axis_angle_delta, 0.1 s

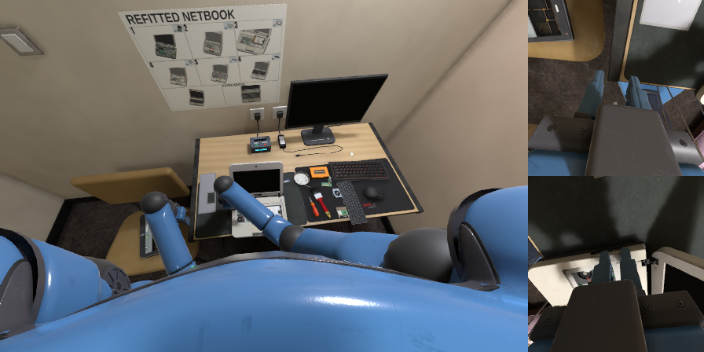R 408 120 793, 0 0 -100, 100 0 0, 16. L 330 325 855, 0 1 -100, -1 -100 -1, 34. Base. Head -5 60. Camera 96 -5 1614, 49 -4 -87, -8 -100 0

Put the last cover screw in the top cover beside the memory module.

right position: 0.0 0.1 0.5; rotation: 0.00 0.00 1.00 3.8; gripper: 4.4
left position: 0.0 0.0 0.0
base: 0.0 0.0 0.0
